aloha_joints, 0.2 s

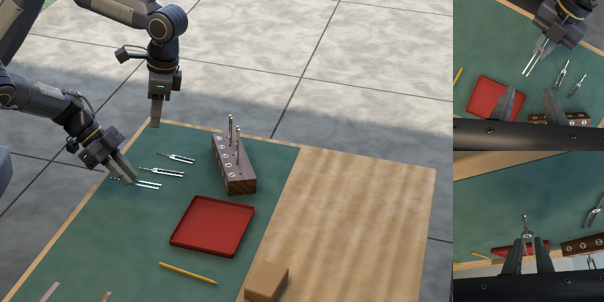R joints -48 78 23 76 -95 68 121, 449 255 50, 74 -2 -68, 6 100 3, 17. L joints 0 32 3 68 -18 88 30, 522 256 234, -13 -6 -99, -42 91 0, 40. Torso joints 536. Camera 1181 -1035 1084, -30 78 -54, 93 37 2
[-0.003, 0.564, 0.044, 1.184, -0.308, 1.539, 0.531, 0.36, -0.837, 1.363, 0.395, 1.328, -1.657, 1.182, 2.120, 0.16, 0.536]

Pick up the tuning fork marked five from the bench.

[-0.016, 0.571, 0.046, 1.182, -0.307, 1.538, 0.547, 0.36, -0.862, 1.304, 0.324, 1.459, -1.817, 1.151, 2.248, 0.00, 0.536]
